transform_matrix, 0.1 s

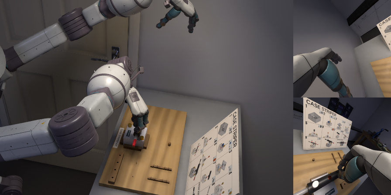R 751 -65 165, 2 -2 -100, 35 -94 3, 5, tips 22 44 153, 34 69 155, 8 70 154. L 940 195 477, -16 34 -93, -99 -4 16, 119, tips 21 14 152, 30 -130 154, 6 -130 154. Base. Camera 548 -1090 1157, 17 76 -63, 98 -17 6
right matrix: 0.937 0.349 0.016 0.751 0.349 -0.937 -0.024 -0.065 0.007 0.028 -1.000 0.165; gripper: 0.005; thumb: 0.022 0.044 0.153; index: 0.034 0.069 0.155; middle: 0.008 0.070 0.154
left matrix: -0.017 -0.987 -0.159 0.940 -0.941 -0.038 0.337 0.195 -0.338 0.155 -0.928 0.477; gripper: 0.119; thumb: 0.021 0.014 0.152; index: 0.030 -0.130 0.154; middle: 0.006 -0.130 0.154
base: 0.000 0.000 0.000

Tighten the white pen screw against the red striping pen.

right matrix: 0.883 0.468 0.019 0.751 0.469 -0.883 -0.022 -0.066 0.007 0.028 -1.000 0.166; thumb: 0.022 0.043 0.153; index: 0.034 0.070 0.155; middle: 0.008 0.071 0.154
left thumb: 0.021 0.013 0.152
